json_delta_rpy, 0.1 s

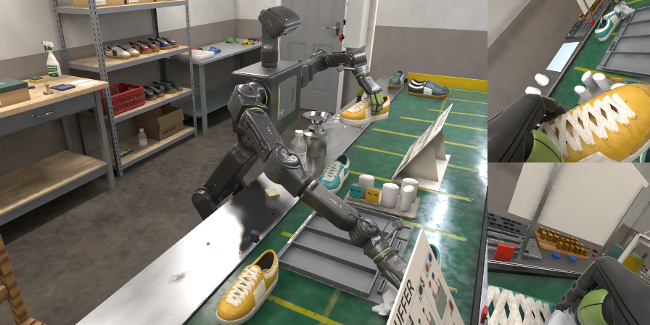R 711 -466 63, 44 -4 -90, 76 -52 39, 0, tips 5 49 121, 20 40 121, 2 60 130, -13 48 122, -28 49 109. L 332 299 310, 1 0 -100, -87 50 0, 74, tips 15 0 124, 21 -89 125, 4 -88 126, -12 -89 122, -27 -89 109. Base. Camera 731 -1353 837, -47 77 -43, 86 52 -1

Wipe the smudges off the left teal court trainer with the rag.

{"right": {"position": {"x": -0.5, "y": 7.5, "z": 0.7}}, "left": {"position": {"x": -0.3, "y": -0.3, "z": 0.2}, "grip": 0.61}}
